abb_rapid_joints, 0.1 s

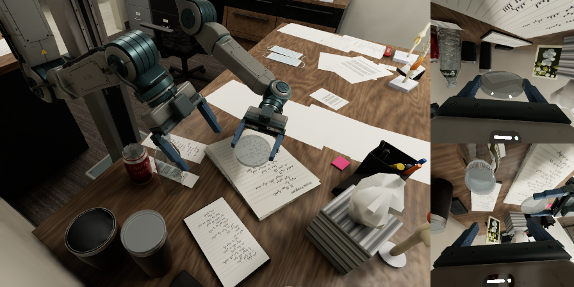R joints 5 4 113 8 -80 8, 579 -244 218, 60 8 -79, 5 99 13, 107. L joints 33 -12 36 73 -71 -107, 655 -117 137, 10 -98 -20, 99 10 0, 91. Torso joints 903. Camera 772 -517 566, -35 61 -72, 85 52 2
T_ROB_R: MoveAbsJ [4.6,3.7,113.0,7.5,-80.2,7.6], vmax, fine, tool0;
T_ROB_R: g_MoveTo 107.2;
T_ROB_L: MoveAbsJ [33.1,-12.5,36.4,73.3,-70.9,-107.2], vmax, fine, tool0;
T_ROB_L: g_MoveTo 91.2;
Set_torso [902.9];

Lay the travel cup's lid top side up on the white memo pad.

T_ROB_R: MoveAbsJ [14.0,-3.7,102.6,6.6,-88.3,1.3], vmax, fine, tool0;
T_ROB_L: MoveAbsJ [33.1,-12.5,36.6,73.3,-71.0,-107.1], vmax, fine, tool0;
T_ROB_L: g_MoveTo 70.0;
